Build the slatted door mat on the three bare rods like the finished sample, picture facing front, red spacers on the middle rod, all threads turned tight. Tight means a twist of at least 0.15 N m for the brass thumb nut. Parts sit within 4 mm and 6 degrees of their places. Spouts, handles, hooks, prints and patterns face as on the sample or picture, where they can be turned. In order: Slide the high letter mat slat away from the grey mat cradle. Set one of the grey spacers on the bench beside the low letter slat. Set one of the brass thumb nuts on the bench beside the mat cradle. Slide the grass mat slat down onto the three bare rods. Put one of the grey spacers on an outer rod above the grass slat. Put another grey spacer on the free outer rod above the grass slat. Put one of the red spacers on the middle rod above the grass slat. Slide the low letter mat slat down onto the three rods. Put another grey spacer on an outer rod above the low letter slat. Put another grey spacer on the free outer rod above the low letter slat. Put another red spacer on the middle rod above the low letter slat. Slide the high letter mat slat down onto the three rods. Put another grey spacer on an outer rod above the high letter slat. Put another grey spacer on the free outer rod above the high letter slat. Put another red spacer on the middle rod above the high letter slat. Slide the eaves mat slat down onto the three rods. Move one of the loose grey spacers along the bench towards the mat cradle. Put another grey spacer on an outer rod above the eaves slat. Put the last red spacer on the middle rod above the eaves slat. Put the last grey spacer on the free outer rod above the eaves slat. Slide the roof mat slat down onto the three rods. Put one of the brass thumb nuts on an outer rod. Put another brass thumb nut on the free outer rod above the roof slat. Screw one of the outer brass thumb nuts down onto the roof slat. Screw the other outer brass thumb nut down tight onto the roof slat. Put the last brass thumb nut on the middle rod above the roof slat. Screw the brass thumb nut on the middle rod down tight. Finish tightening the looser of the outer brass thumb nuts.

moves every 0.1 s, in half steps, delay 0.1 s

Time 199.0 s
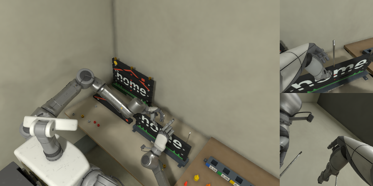C543 R554736433568501573501400501073t509490633i516611635m506547580r489543571e549763314 L542760463537588470432503427036t514475634i526423635m507423635r489457571e424688483

hold
hold
Li500499501
Lt499507501i498491502m499509495
Lt497519502i496479503m499523479
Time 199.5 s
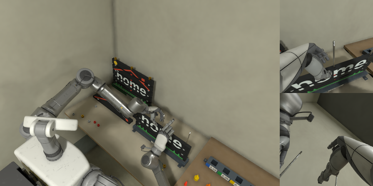C543 R554736433568501573501400501073t509490633i516611635m506547580r489543571e549763314 L542760463537588470432503427038t514477635i526420636m506425634r489457571e424688483

Lt496527500i494475500m500529458
Lt496526498i493477497m501519457
Lt497517497i494485496m501505470
Lm501500487
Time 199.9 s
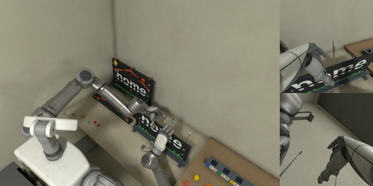C543 R554736433568501573501400501073t509490633i516611635m506547580r489543571e549763314 L542760463537588470432503427069t509507634i518391635m507453586r489457571e424688483

Lm500500495
hold
Le500510502
Lm500500499e496536511
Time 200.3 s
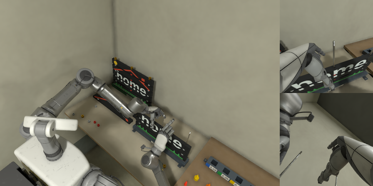C543 R554736433568501573501400501073t509490633i516611635m506547580r489543571e549763314 L542760463537588470432503427073t509510633i516388634m507453581r489457571e424688483

Le493554516
Le491562516
Le494554512
hold
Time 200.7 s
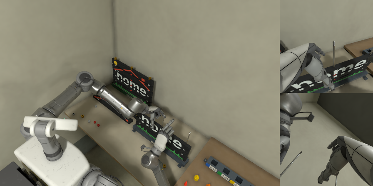C543 R554736433568501573501400501073t509490633i516611635m506547580r489543571e549763314 L542760463536588470432503427073t509510633i516388634m507453580r489457571e422699486

hold
hold
hold
L496498501
hold
